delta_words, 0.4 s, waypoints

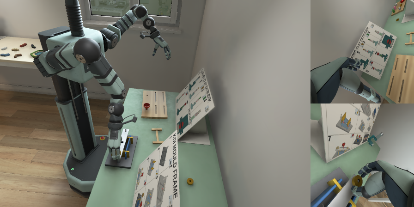R -132 703 552, 0 100 1, -1 1 -100, 34, tips 13 15 104, 20 62 105, 5 63 105, -9 34 55. L 60 462 1105, 0 100 0, -90 0 43, 81, tips 13 10 103, 18 -89 104, 3 -89 105, -11 -90 102. Base. Camera 792, 3 60 80, 100 -6 0

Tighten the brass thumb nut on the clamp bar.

R up 1 near 1 ccw 43 close 1t500500500i500500500m500500500r500500500 L right 0 tipaway 0 B500500500
